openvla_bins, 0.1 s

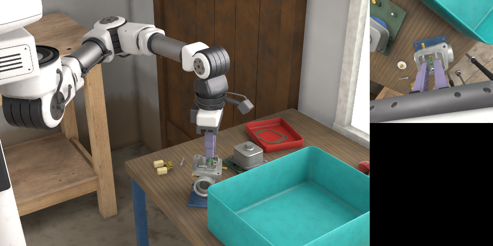R 60 66 1213, 2 88 47, -19 46 -87, 13. Base. Camera 758, -3 -88 -47

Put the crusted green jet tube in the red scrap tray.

128 129 129 128 128 128 30 128 128 128
